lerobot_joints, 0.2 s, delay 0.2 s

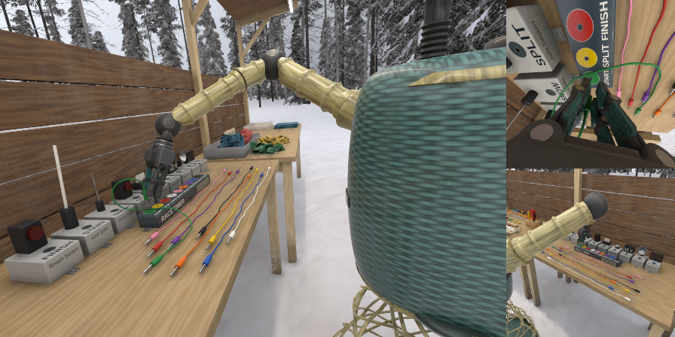R joints 128 32 44 99 -43 -40 -32, 807 -69 109, 16 44 -88, -94 35 0, 12. Torso joints 494. Base. Camera 251 591 368, 28 -92 -26, -96 -26 -9
{"j1.pos": 127.8, "j2.pos": 31.7, "j3.pos": 43.9, "j4.pos": 99.0, "j5.pos": -43.2, "j6.pos": -40.2, "j7.pos": -32.5, "grip.pos": 11, "t1.pos": 493.6, "forward.pos": 0.0, "left.pos": 0.0, "turn_left.pos": 0.0}

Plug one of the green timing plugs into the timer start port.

{"j1.pos": 126.5, "j2.pos": 31.7, "j3.pos": 43.2, "j4.pos": 98.9, "j5.pos": -43.7, "j6.pos": -38.8, "j7.pos": -33.1, "grip.pos": 0, "t1.pos": 493.6, "forward.pos": 0.0, "left.pos": 0.0, "turn_left.pos": 0.0}
